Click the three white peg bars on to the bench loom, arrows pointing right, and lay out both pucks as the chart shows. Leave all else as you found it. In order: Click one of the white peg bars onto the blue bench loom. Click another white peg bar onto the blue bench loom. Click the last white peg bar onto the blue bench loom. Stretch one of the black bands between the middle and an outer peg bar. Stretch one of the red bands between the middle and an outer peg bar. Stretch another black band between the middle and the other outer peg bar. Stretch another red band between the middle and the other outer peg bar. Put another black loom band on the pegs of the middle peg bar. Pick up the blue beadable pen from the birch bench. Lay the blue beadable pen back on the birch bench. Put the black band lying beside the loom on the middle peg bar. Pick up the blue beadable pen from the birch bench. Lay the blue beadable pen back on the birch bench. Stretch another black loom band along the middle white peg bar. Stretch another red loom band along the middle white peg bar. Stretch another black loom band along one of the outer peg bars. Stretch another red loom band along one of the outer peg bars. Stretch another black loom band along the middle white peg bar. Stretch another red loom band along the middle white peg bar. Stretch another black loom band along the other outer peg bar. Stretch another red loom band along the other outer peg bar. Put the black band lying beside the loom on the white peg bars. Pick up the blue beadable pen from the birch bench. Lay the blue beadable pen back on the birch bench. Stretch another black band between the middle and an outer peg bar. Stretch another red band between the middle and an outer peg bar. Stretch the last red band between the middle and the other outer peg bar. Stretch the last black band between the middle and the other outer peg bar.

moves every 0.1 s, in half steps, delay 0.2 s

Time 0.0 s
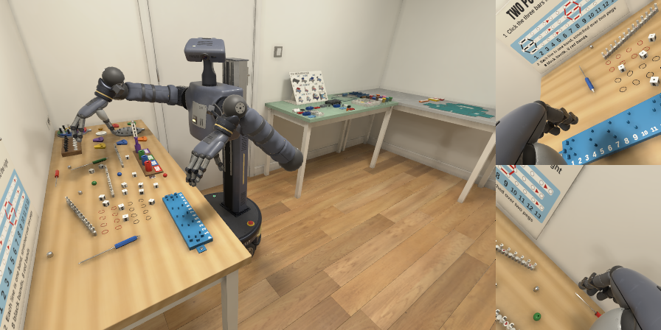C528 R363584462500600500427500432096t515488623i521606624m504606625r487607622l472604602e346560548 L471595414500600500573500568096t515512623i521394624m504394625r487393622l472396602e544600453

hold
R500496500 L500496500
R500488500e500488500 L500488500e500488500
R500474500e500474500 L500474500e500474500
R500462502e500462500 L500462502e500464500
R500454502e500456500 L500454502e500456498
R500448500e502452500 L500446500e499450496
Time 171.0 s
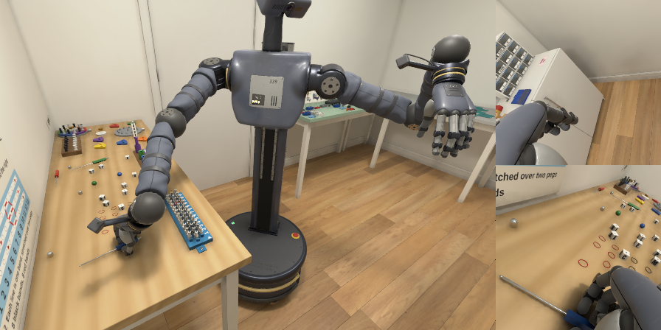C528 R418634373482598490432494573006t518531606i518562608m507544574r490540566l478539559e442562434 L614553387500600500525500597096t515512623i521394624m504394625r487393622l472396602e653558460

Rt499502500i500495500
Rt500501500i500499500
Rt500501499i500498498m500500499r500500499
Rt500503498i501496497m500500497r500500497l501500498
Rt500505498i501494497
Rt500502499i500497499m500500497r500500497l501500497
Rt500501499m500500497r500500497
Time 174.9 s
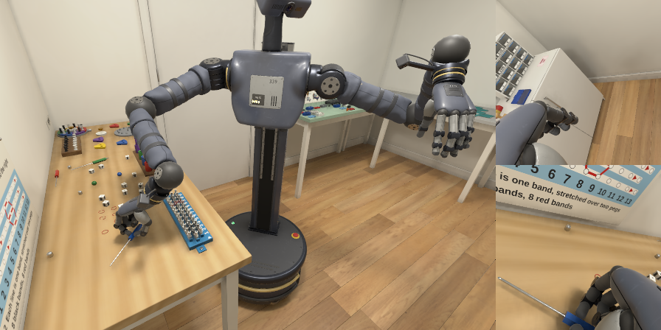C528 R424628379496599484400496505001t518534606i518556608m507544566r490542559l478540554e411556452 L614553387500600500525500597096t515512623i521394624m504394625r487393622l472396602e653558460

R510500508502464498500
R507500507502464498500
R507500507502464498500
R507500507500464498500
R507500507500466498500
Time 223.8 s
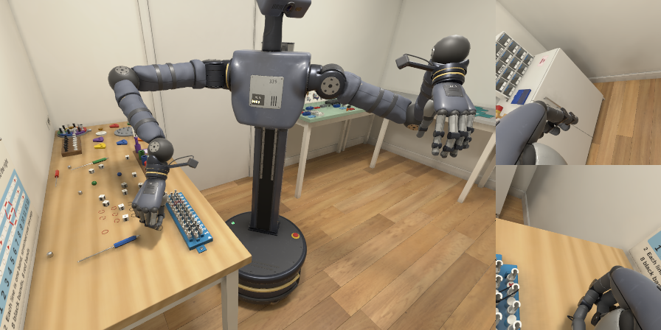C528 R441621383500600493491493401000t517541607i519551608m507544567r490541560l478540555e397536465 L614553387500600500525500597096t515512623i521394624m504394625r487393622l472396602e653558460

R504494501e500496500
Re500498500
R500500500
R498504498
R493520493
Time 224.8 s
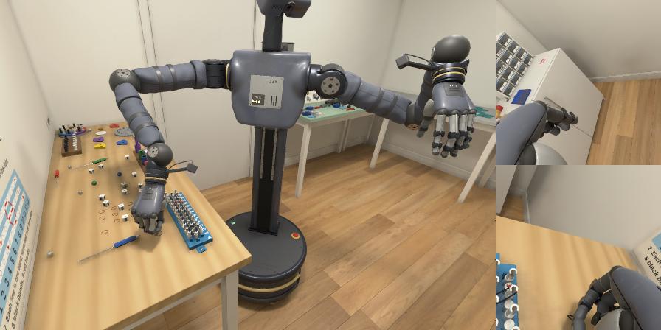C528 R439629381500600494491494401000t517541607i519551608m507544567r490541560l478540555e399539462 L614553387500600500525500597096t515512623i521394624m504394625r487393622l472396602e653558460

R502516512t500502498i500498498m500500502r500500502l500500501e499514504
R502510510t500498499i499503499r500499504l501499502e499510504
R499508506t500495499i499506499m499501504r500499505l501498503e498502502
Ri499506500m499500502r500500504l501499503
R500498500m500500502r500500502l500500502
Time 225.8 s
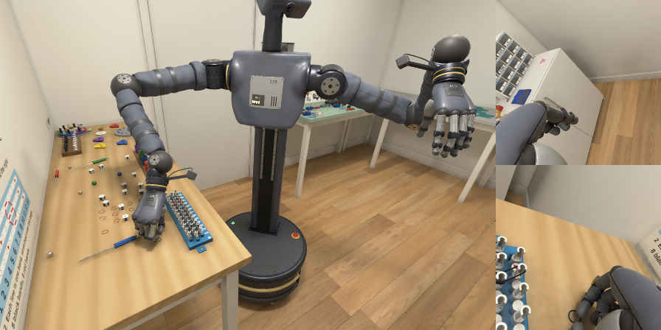C528 R439631383500600493491493401000t517536606i518558608m506545573r491540566l479539559e398541463 L614553387500600500525500597096t515512623i521394624m504394625r487393622l472396602e653558460

R500492500m500499501
hold
hold
hold
R500500502
hold
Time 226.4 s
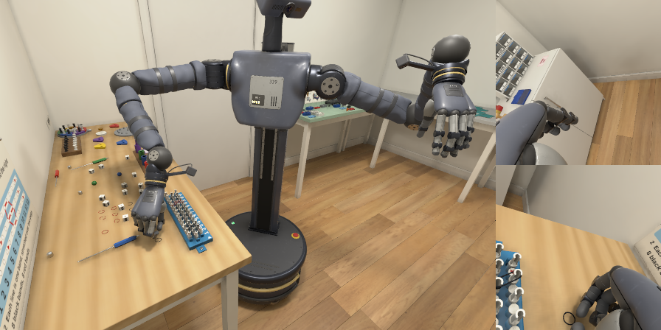C528 R439629383500600493491493401000t517536606i518558608m506543574r491540566l479539559e398540464 L614553387500600500525500597096t515512623i521394624m504394625r487393622l472396602e653558460

R501500504
hold
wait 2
R500504500
R500510500
R500516500498500500500
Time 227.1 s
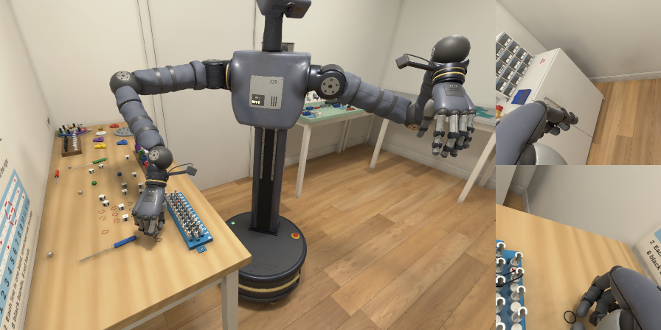C528 R439630384500600493491493401000t517536606i518558608m506543574r491540566l479539559e398540464 L614553387500600500525500597096t515512623i521394624m504394625r487393622l472396602e653558460

R500518498
R500516500
R500514500
R500510500
R500506500
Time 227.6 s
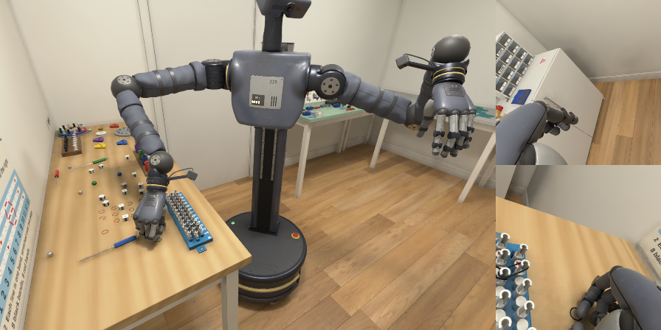C528 R439634384500600493491493401000t517536606i518558608m506543574r491540566l479539559e398543464 L614553387500600500525500597096t515512623i521394624m504394625r487393622l472396602e653558460

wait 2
Rt500499501i500499500
Rt501501500i501497499m500500499r499500498l500501499
R500500500t501503499i501496498m500500497r500500497l500500497
Rr500500497
Ri500498499m500500497r500500497l501500497
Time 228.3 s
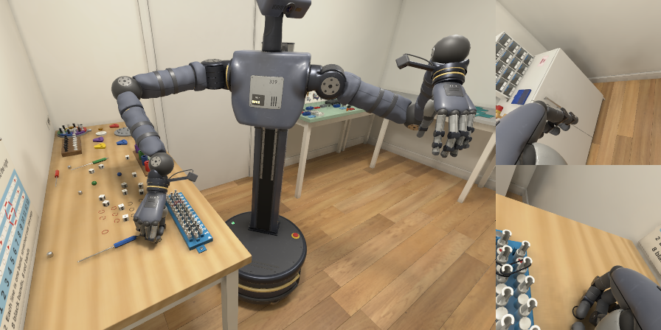C528 R439634384500600493491493401000t518538605i519556607m506543573r490540565l479539558e398544464 L614553387500600500525500597096t515512623i521394624m504394625r487393622l472396602e653558460

Rt500502500m500500497r500500497
Rt500502502i500497502m500500503r500500503l500500503
hold
Rt499503501i500497501
Rt500504500i501495499
Rt500505499
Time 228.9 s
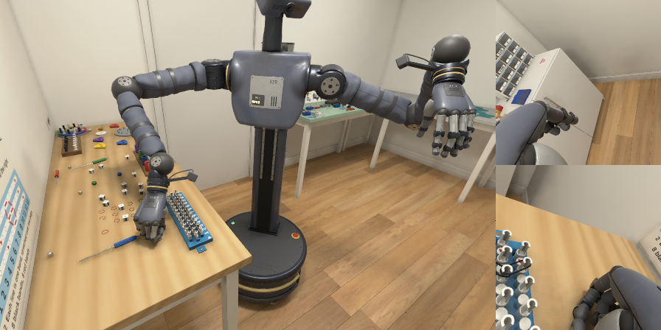C528 R439634383500600492491492401000t518540607i519553608m507543573r490540566l479539559e398543464 L614553387500600500525500597096t515512623i521394624m504394625r487393622l472396602e653558460

Rt500505499i501495498
Rt500506499
Rt500502498i500498498
Rt501504497i501495497m500500499r500500499l500500499
Rt501505496i501494496m500500497r500500497l501500497
Rt501505497i501494497
R500498500m500500497r500500497l501501497
R500492500i500495498m500500497r500500497
R500484500t501504498m500500497l500501498
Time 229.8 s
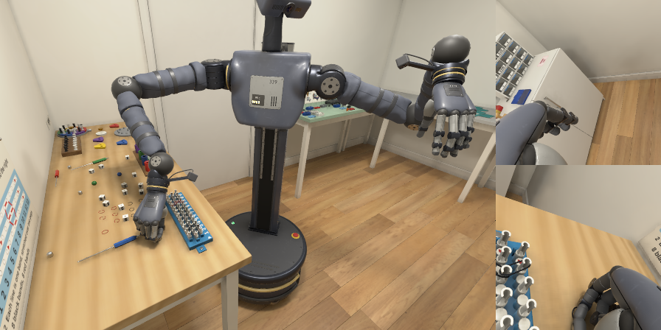C528 R439634383500600493491493401000t517542607i520552608m507543571r490540563l479539556e398543464 L614553387500600500525500597096t515512623i521394624m504394625r487393622l472396602e653558460

R502474500m500500497r500501498
R504464499
R506456501r499501499
R510452500t501504498i501497498m500500501
R514454499502500500500t501503498r500500501l500500501e501470496
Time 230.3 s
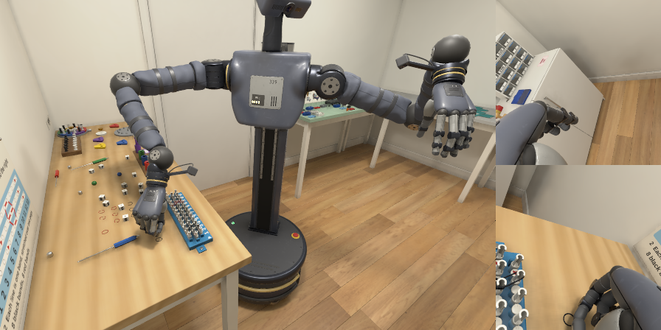C528 R440627384500600492491492401000t517541607i519552608m507544567r490541560l479540554e397539465 L614553387500600500525500597096t515512623i521394624m504394625r487393622l472396602e653558460

R516462499i501498498r500500501e503474493
R514474499t500503498m500500501e503482493
hold
hold
Rt500502498
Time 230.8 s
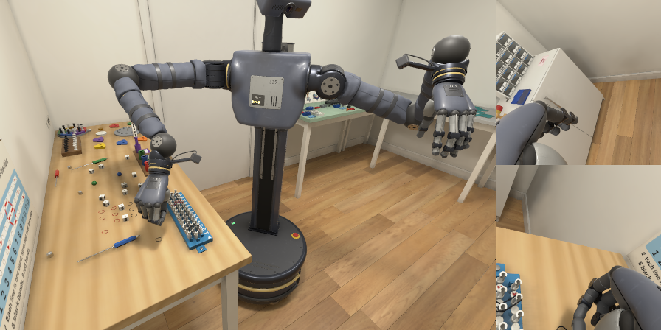C528 R443618383500600493491493401000t517542607i520553608m507544569r490541561l479540555e397534464 L614553387500600500525500597096t515512623i521394624m504394625r487393622l472396602e653558460

Rm500500499
R498504500
R496516499i500498499
R490532500t500501499i500499499m500500501
R486548501t500498500i500502500m500500503r500500502l500500502
R484550499t500495500i499506500m500500505r500499504l500499504
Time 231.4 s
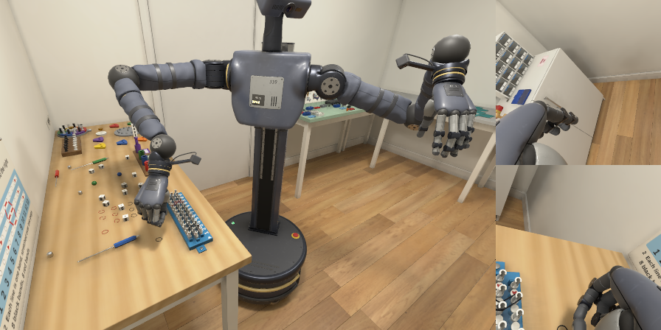C528 R442622383500600493491493401000t517541606i519552608m507544568r490541561l479540555e397536464 L614553387500600500525500597096t515512623i521394624m504394625r487393622l472396602e653558460

R486542499t500494500i499507500m500500505r500499505
R492526499i499505500r500500502
R496510503i499501500r500500501l501500501
R498498502
R501492504t501500500
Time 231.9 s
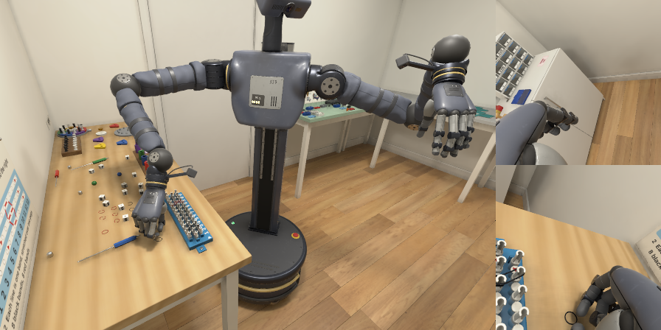C528 R439631383500600493491493401001t517535606i518559608m507543574r490540565l479539559e398542464 L614553387500600500525500597096t515512623i521394624m504394625r487393622l472396602e653558460

R501490504t500501500
Rt500501500
hold
hold
R500504500e503500495
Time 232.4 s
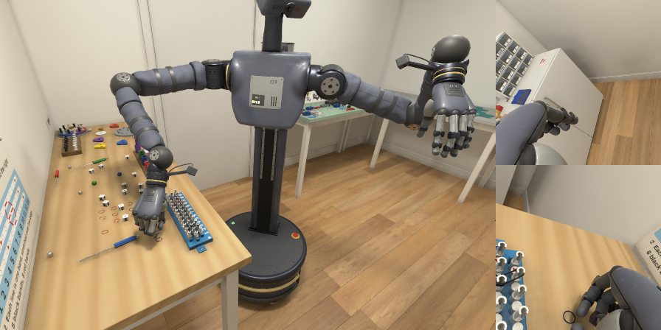C528 R439629384500600493491493401001t517536606i518559608m507543574r490540566l479539559e397541465 L614553387500600500525500597096t515512623i521394624m504394625r487393622l472396602e653558460

R500510500e505504493
R502516500e505508493
R502518500500500502500e505510493
R502516500e505512495
R500514500e504512497
R500510500e502504498
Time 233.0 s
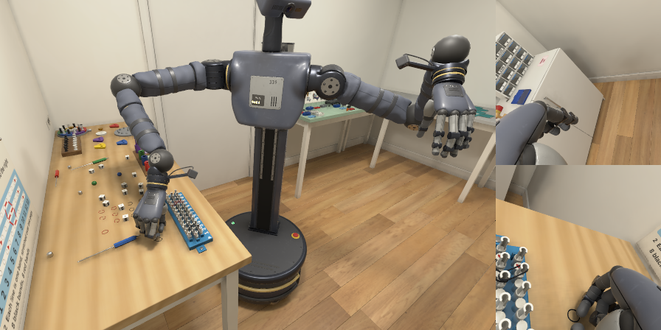C528 R439633384499600493491493401001t517536606i518559608m507543574r490540566l479539559e398543464 L614553387500600500525500597096t515512623i521394624m504394625r487393622l472396602e653558460

R500508500
hold
Ri500499499
Rt501501500i501498499m500500497r500501498l500500498
Rr500500497
Rt501502499i501498499m500500497r500500497l500500497
Ri500498499m500500497r500500497
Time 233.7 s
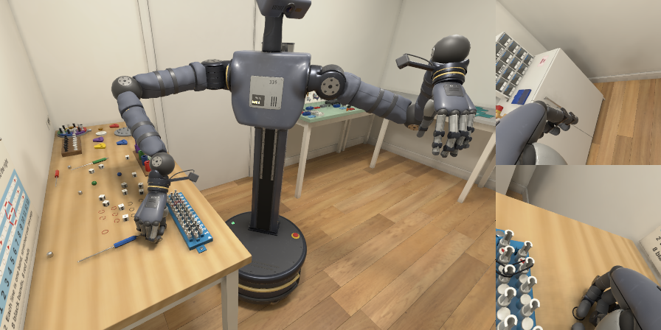C528 R439634384499600493491493401000t517536605i519558607m507543572r490540565l479539558e399543463 L614553387500600500525500597096t515512623i521394624m504394625r487393622l472396602e653558459

R500500500t500501500m500500497r500500497l500500498
Rt500501500i500498500m500500497r500500497l500501498
Rt500501500m500500497r500501497l501501498
Rt500502500m500500497l501501498
Rt500502500i500499500m500501498l500501498
